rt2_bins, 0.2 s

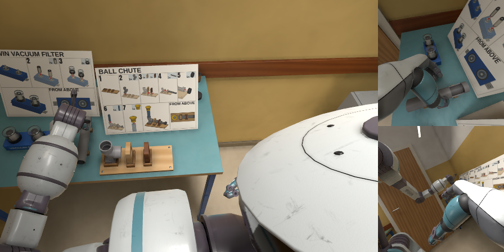R 187 -75 1005, -52 79 -32, 70 61 38, 119, tips 21 -14 152, 30 130 154, 6 130 154. L 627 519 882, 40 -25 -88, -2 -97 26, 66, tips 21 -15 153, 30 -101 155, 6 -101 154. Base. Camera -41 171 1803, 57 -11 -81, -12 -99 5

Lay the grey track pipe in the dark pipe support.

0 128 128 128 128 128 128 0 128 128 128 128 128 128 128 128 128 132 125 119 128 128 128 126 128 127 128 128 129 128 128 129 128 128 128 128
